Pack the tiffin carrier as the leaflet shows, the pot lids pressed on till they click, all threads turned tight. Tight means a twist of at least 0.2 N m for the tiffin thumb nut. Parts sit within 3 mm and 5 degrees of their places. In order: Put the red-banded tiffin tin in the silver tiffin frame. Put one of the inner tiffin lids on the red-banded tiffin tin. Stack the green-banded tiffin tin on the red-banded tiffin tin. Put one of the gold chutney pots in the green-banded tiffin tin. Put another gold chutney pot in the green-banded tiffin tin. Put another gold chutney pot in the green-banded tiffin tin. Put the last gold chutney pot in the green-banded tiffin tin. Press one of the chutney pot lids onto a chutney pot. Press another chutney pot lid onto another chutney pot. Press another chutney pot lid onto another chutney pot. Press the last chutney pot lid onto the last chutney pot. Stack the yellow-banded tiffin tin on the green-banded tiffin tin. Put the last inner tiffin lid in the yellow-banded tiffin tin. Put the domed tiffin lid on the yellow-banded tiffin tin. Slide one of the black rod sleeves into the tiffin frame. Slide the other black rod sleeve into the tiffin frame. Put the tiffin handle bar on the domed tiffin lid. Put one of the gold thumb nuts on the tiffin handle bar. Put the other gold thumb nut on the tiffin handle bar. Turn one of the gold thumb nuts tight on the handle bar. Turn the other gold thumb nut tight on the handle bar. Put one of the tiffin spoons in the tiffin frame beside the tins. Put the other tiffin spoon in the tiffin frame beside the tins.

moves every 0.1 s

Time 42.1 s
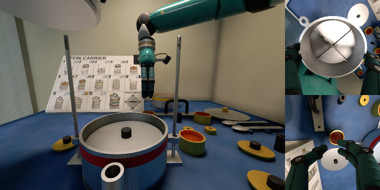C510 R509515341500599489501489401022t500480646i512519647m488519647e576449317 L473463289500600500570500571126t500578644i512424646m488425645e409423250 E478509

L551499506
L549506506e538494517
L541516505
L531524504
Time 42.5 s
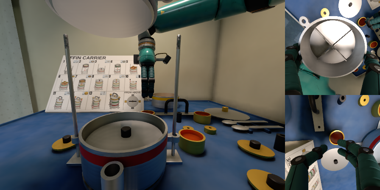C510 R509515341500599489501489401022t500480646i512519647m488519647e576449317 L492467291500600500570501571126t500578644i512424646m488425645e425420258 E478509

L518528503
L508527501i500522506
L502517500
hold
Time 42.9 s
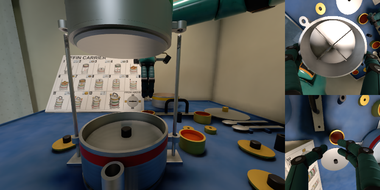C510 R509515341500599489501489401022t500480646i512519647m488519647e576449317 L496477291500600500570500571126t500578644i512424645m488425645e428424262 E478509

L500500500
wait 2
L499500500
L499500499
L500502499
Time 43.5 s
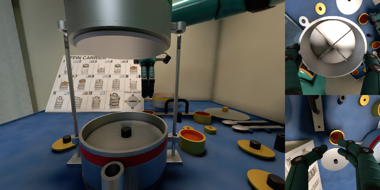C510 R509515341500599489501489401022t500480646i512519647m488519647e576449317 L496477291500600500570500571126t500578644i512424645m488425645e427424262 E478509

L500503499
L500504500
L500504500
L500504500
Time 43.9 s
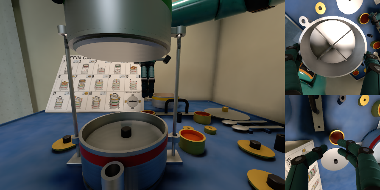C510 R509515341500599489501489401022t500480646i512519647m488519647e576449317 L496478291500600500570500571126t500578644i512424645m488425645e427425262 E478509

L500503500
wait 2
Lt500466508i500521506
hold
L500502500
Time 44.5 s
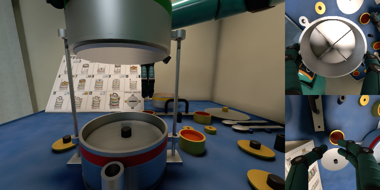C510 R509515341500599489501489401022t500480646i512519647m488519647e576449317 L496479291500600500570500571126t500578644i512424645m488425645e427425262 E478509

L500511500
L500523500501500501500
L500533500
L500538500e497513507
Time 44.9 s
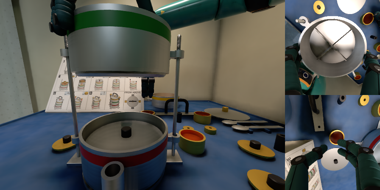C510 R509515341500599489501489401022t500480646i512519647m488519647e576449317 L496488291499600501570500571126t500578644i512424645m488425645e426429264 E478509

L499539500e498513507
L499536500
L500529500
L500520500
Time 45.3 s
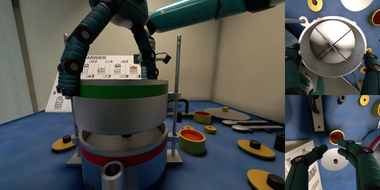C510 R509515341500599489501489401022t500480646i512519647m488519647e576449317 L496504291499600501570500571126t500578644i512424645m488425645e426434267 E478509

L500512500
L500508500
hold
hold
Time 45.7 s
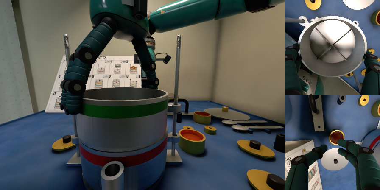C510 R509515341500599489501489401022t500480646i512519647m488519647e576449317 L496507291499600501570500571126t500578644i512424645m488425645e426436269 E478509

L499501500
hold
R500502500 Lt500475507i500515505m500519506
R500514500 Lt500492503i500505502m500506502
R500526500 Lt500501500i500499500m500499500
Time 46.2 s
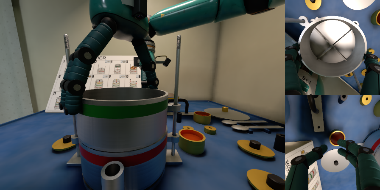C510 R509517341500599489501489401022t500480646i512519647m488519647e576450317 L496507291499600501570500571126t500578644i512423645m488424645e426436268 E478509

R501529500 Lt500502500i500498499m500498500
R501526501 Lt500502499i500497498m500497499
R500520501 L500499500t500503498i500496497m500497498
R500513500t500504500i500495500m500495500e498503501 L500497500t500510493i500489492m500490493
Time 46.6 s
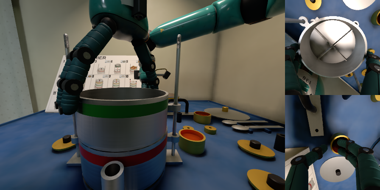C510 R509529341500599489501489401022t500480646i512519647m488519647e576455319 L496507291499600501570500571126t500582642i512419643m488420644e426436268 E478509

R500506500t500505500m500494500e498498500 L500487500t500510492i500491494
Rt500505500i500494500m500494500e499499500 L499476500t500506495i500494496
Rt500505500i500494500m500494500 L495472502500498500500t500501499m500497498
Rt500505500i500494500m500494500 L489474505500496500500t500496503i500504502m500503502
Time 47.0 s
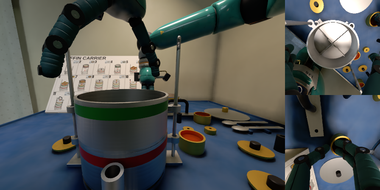C510 R509530341500599489501489401009t500486646i512512647m488512647e575455319 L494498292499600501569500573126t500590636i512412638m488412638e425433266 E478509

Rt500505500i500494500m500494500 L478479510500494500500i500504503
Rt500505500i500494500m500498499 L467485516500493500500t500495504i500504503m500506504
Rt500503498i500497498m500496498 L461496520499492500500t500496503i500503502m500506503
Rt500508496i500493497m500492497 L460507522499491500500t500495503i500504503m500505503
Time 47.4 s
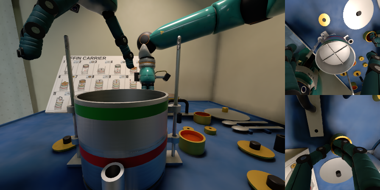C510 R509530341500599489501489401005t500488646i512510647m488510647e576455319 L480494299500600500560500580126t500584640i512417641m488418642e417432262 E478509

Rt500513493i500490495m500488495 L464517525500491500500t500494503i500504503m500505503
Rt500514493i500489495 L469525526500490500500t500491505i500508505m500507505
Ri500489495 L476531526500490500500t500499500i500501500m500499500
L481533525500490500500t500496502i500504502m500503501e498515506
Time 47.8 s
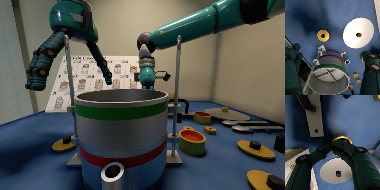C510 R509530341500599489501489401003t500489645i512509647m488509647e575455319 L468505310500600500548500588126t500578643i512422644m488422645e411439262 E478509

L487529521500492500500t500497501i500505502m500507501e502512507
L492521515501494501500t500492502i500507503m500506502e502511507
L496512508501496501500t500498502i500504502e501507504
Lt500498501i500505501m500503501
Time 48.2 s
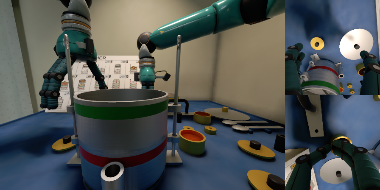C510 R509530341500599489501489401003t500489645i512509647m488509647e575455319 L465513315499600500541501591126t500573645i512427646m488428646e411444265 E478509

Lt500499500i500502500m500501500
Lt500493502i500505502m500505502
R500498500 Lt500497500i500503500m500504500
R500489500500499500500 Lt500490500i500511500m500512500
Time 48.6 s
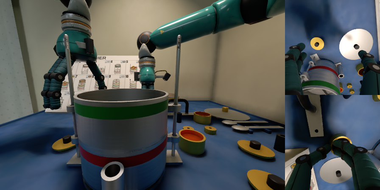C510 R509529341500599489501489401003t500489645i512509647m488509647e576455319 L465513315499600500541500591119t500569646i512432648m488433647e411444265 E478509

R500478500501497500500 Lt500491499
R500472502501491500500 Lt500491499i500510499m500510499
R501470504500486500500 Lt500494499i500510499m500511499
R503470507500484500500 Lt500494500i500511500m500511500
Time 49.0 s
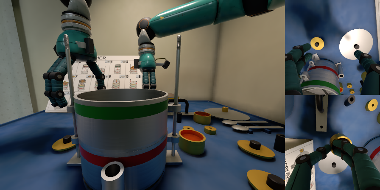C510 R509519342501599490514490401003t500489645i512509647m488509647e576451318 L465512315499600500541500591097t500559646i512444647m488445646e411444265 E478509

R504471509500483500500 Lt500494500i500512500m500512500
R504472512500483500500 Lt500493500i500505500m500506500
R504473513500483500500 Lt500492500i500505500m500505500
R505473513500483499500 Lt500491500i500504500m500503500
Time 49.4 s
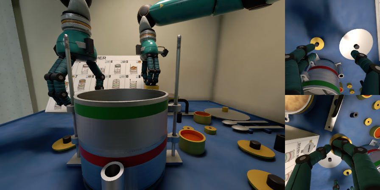C510 R512505348504599491541490409003t500489645i512509647m488509647e575448317 L465513315499600500541500591078t500550646i512454647m488455646e411444265 E478509

R505474514500483499500 Lt500502500i500502500m500502500
R505476513500484500500 Lt500498500i500506500m500506500
R504480512500486500500 Lt500497500i500502500m500501500
R502488507 Li500501500
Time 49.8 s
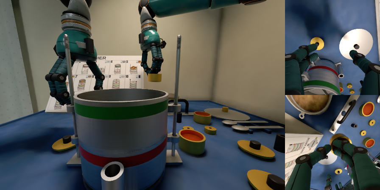C510 R514496353506599491560490420003t500489645i512509647m488509647e572445316 L465512315499600500541500591071t500547646i512458647m488459646e411444265 E478509

R501496502 Lt500499500i500501500m500499500
R500500500501499500500e499495499 Lt500495500i500504500m500504500
R500500500e499495499 Lt500498500i500499500m500499500
R500499500500500500500e501499499
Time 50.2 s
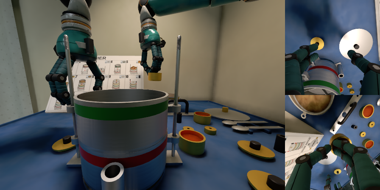C510 R514495353506600492561490421003t500489645i512509647m488509647e572443316 L465513315499600500541500591067t500543646i512459647m488459646e411444265 E478509

L500501500
hold
hold
B500502498
R500500500 B500506494
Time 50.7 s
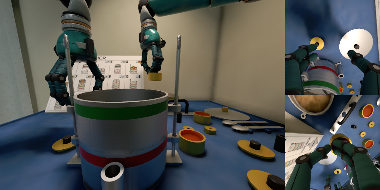C510 R514495353506599492560490421003t500489645i512509647m488509647e571444316 L465513315499600500541500591069t500543646i512458647m488458646e411444265 E478509

B500510488
B499514484
B499518480
B499522476
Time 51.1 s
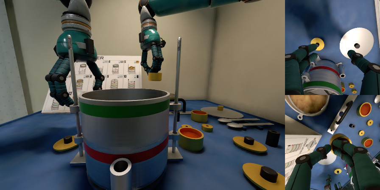C510 R514495353506599492560490421003t500489645i512509647m488509647e571444315 L465513315499600500541500591069t500543646i512458647m488458646e411444265 E478509

B500526471
B500529468
B500531465
B500533463
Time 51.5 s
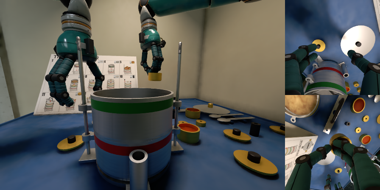C510 R514495353506599492560490421003t500489645i512509647m488509647e571444315 L465513315499600500541500591069t500543646i512458647m488458646e411444265 E478509

B500535460
B500536458
B500537457
B500538457
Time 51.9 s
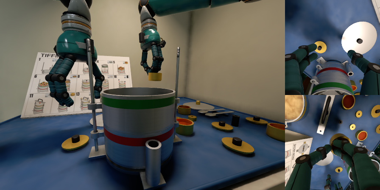C510 R514495353506600492560490421003t500489645i512509647m488509647e572444316 L465513315499600500541500591069t500543646i512458647m488458646e411444265 E478509

B499539457
B499539457
B500538457
B500536459
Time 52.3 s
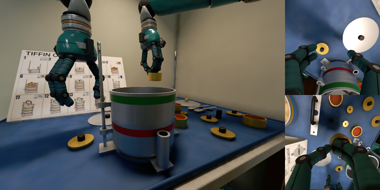C510 R514495353506600492560490421003t500489645i512509647m488509647e572444316 L465513315499600500541500591069t500543646i512458647m488458646e411444265 E478509

B500535461
B500533463
B500530465
B500527469
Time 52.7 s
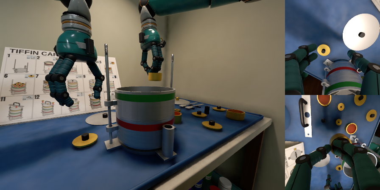C510 R514495353506600492560490421003t500489645i512509647m488509647e572444316 L465513315499600500541500591069t500543646i512458647m488458646e412444265 E478509

B500524473
B499521476
B499517480
B499514485
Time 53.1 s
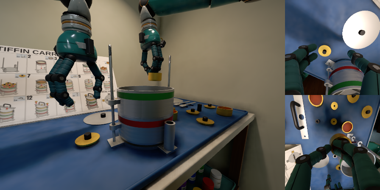C510 R514495353506599492560490421003t500489645i512509647m488509647e572444316 L465513315499600500541500591069t500543646i512458647m488458646e412444265 E478509

B500510490
Rt500513495i500488495 B500505494
hold
hold
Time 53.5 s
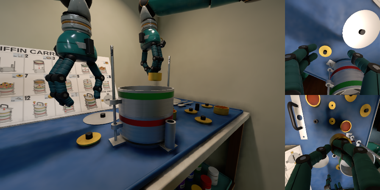C510 R514495353506599492560490421003t500489645i512509647m488509647e572444316 L465513315499600500541500591069t500543646i512458647m488458646e412444265 E478509

hold
hold
hold
hold
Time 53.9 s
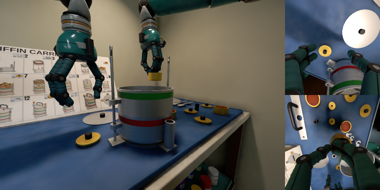C510 R514495353506599492560490421003t500489645i512509647m488509647e572444316 L465513315499600500541500591069t500543646i512458647m488458646e411444265 E478509

hold
R496495492500509500500 Lt500493500i500508500m500508500
R492490483501519500500 Lt500488500i500512500m500512500
R490487476501527501500 Lt500488500i500512500m500512500
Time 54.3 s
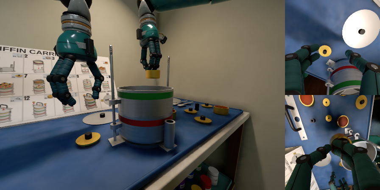C510 R512493350505600492549490413003t500489645i512509647m488509647e572442315 L465513315499600500541500591058t500538646i512463647m488463647e411444265 E478509

R488486472501531501500 Lt500488500i500512500m500512500
R486487468500534500500 Lt500488500i500512500m500512500
R485490466500537500500 Lt500489500i500512500m500512500
R485497466499537501500e503488494 Lt500496499i500503500m500503500
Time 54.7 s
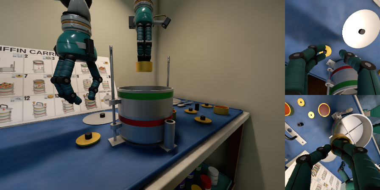C510 R505488335499600492495492400003t500489645i512509647m488509647e574438313 L465513315499600500541500591027t500522646i512478647m488478647e411444265 E478509

R485503467499537501500e503489494 Lt500497500i500503500m500502500
R488511471498535501500 Lt500496499i500503499m500502499
R490516478498531501500 Lt500490497i500507498m500507498
R494519487498525500500 Lt500498500i500502500m500502500
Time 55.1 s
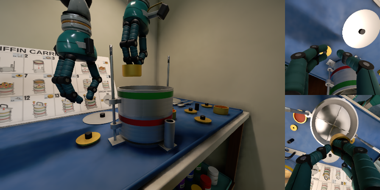C510 R499493324494599492449490415003t500489645i512509647m488509647e575435312 L465513315499600500541500591017t500516644i512482646m488482645e411444265 E478509

R497517494498519500500 Lt500495498i500505499m500504499
R499511498499510500500 Lt500504502i500499501m500499501
hold
hold
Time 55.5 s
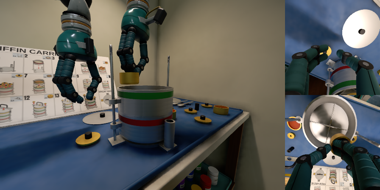C510 R499497323494599491439489422003t500489645i512509647m488509647e575435312 L465512315499600500541500591019t500519645i512483646m488482646e411444265 E478509

R500500500500500501500
hold
hold
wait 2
R501499500
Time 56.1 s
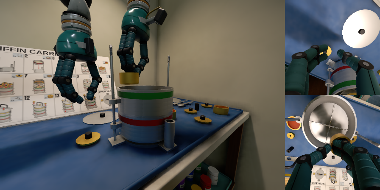C510 R499497323493599491439489422003t500489645i512509647m488509647e576436312 L465513315499600500541500591020t500519646i512482647m488481646e411444265 E478509

hold
R501500501
hold
R500500500
hold
R500501500
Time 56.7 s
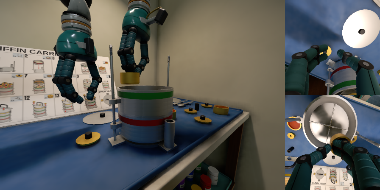C510 R499497323493599491439489422003t500489645i512509647m488509647e576436312 L465513315499600500541500591020t500519646i512482647m488481646e411444265 E478509

R501505500499500500500
R502512500498500500500
R502519500
R500523500
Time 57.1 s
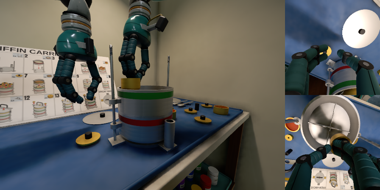C510 R500502323493599490439488422003t500489645i512509647m488509647e576438313 L465513315499600500541500591020t500519646i512482647m488481646e411444265 E478509

R499523499
R499520500
R499515500
R500510500
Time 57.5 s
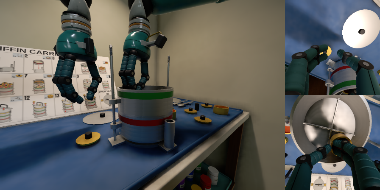C510 R500510323493599490438488422003t500489645i512509647m488509647e576441315 L465513315499600500541500591020t500519646i512482647m488481646e411444265 E478509

R500506500e498499500
R500503500
hold
hold
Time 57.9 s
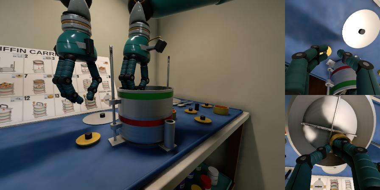C510 R499512323493599490438488422003t500489645i512509647m488509647e575441314 L465513315499600500541500591020t500519646i512482647m488481646e411444265 E478509

hold
Rt500510495i500491496m500493497
Rt500504499i500497499m500498500
R500499500t500499500i500501500m500501500
Rt500498500i500502500m500502500
R500498500t500497500i500503500m500503500
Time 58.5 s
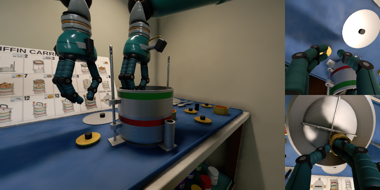C510 R500512323493599490438488422006t500488646i512511647m488511647e575441314 L465513315499600500541500591020t500519646i512482647m488481646e411444265 E478509

R500495500t500496500i500504500m500504500
R500483500t500493499i500507499m500507499
R500471501500501500500t500496500i500505500
R504467504500503500500m500504500
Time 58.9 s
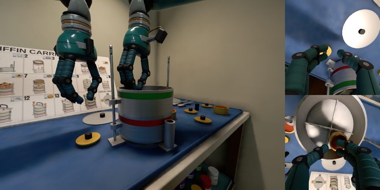C510 R500505323493599490438487422018t500482645i512516647m488516646e576439313 L465513315499600500541500591020t500519646i512482647m488481646e411444265 E478509

R510469510500506499500i500501500
R521475519500508499500
R531481527501510499500t500498500i500502500m500501500
R539489532500511500500
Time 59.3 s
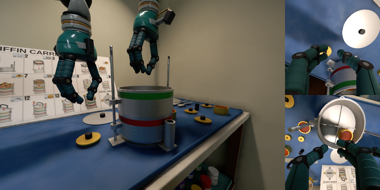C510 R508494330493599491430488430019t500481646i512517647m488518647e582436310 L465513315499600500541500591020t500519646i512482647m488481646e411444265 E478509

R543496533500511500500e528503491
R546503530501511499500e528504490
R547506527501511499500e528505489
R549511521500512499500
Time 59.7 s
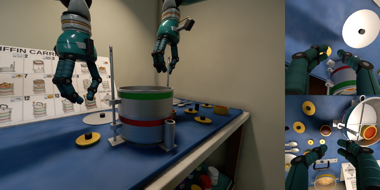C510 R525494342492599493420489441022t500480646i512519647m488519647e595438306 L465513315499600500541500591020t500519646i512482647m488481646e411444265 E478509

R550514517500512499500
R551517513501512499500
R551518510501512500500
R552517508501512500500
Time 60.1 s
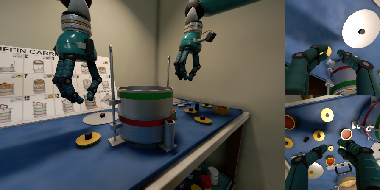C510 R547500348491599495411490456022t500480646i512519647m488519647e608443299 L465513315499600500541500591020t500519646i512482647m488481646e411444265 E478509

R552517508500512500500
R552516508500512500500
R552516507500512500500
R552517506500512499500
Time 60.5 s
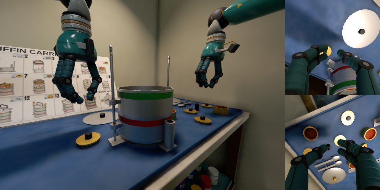C510 R570507351490599496404489473022t500480646i512519647m488519647e619448291 L465513315499600500541500591020t500519646i512482647m488481646e411444265 E478509

R550517505500512499500
R542514504501510500500
R532511503501508500500
R518506501
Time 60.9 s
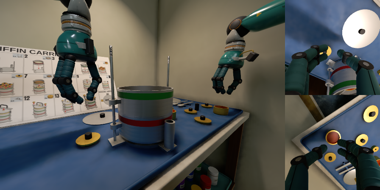C510 R591514353490599499401490490022t500480646i512519647m488519647e624450284 L465513315499600500541500591020t500519646i512482647m488481646e411444265 E478509

R506502500
hold
R500500500500500500500
R500502500
R500514500
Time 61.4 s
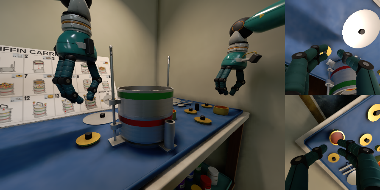C510 R593515353490599499401490491022t500480646i512519647m488519647e625450284 L465513315499600500541500591020t500519646i512482647m488481646e411444265 E478509

R499526500
R499530500
R499526500500500501500
R500520500
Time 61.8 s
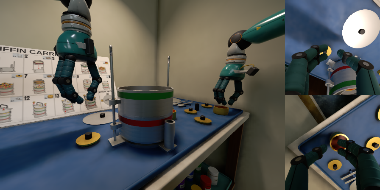C510 R593526353490599499401490491022t500480646i512519647m488519647e624452285 L465513315499600500541500591020t500519646i512482647m488481646e411444265 E478509

R500513500
R500507500
hold
hold
